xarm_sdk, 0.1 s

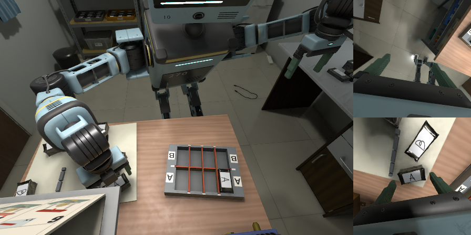R 563 -393 69, 0 0 -100, -38 93 0, 89. L 449 294 248, 0 0 -100, 0 -100 0, 110. Base. Camera 810 -266 595, -63 19 -76, 29 96 0
right.set_servo_cartesian([562.6, -393.1, 69.2, 179.9, -0.1, -157.8])
right.set_gripper_position(686)
left.set_servo_cartesian([448.7, 293.5, 248.4, 180.0, 0.0, 0.0])
left.set_gripper_position(850)
base.move(0.0, 0.0, 0.0)

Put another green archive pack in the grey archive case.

right.set_servo_cartesian([562.5, -393.2, 56.1, 179.9, -0.1, -157.8])
left.set_servo_cartesian([448.8, 293.5, 248.4, 180.0, 0.0, 0.0])
base.move(-0.1, -0.2, 0.0)
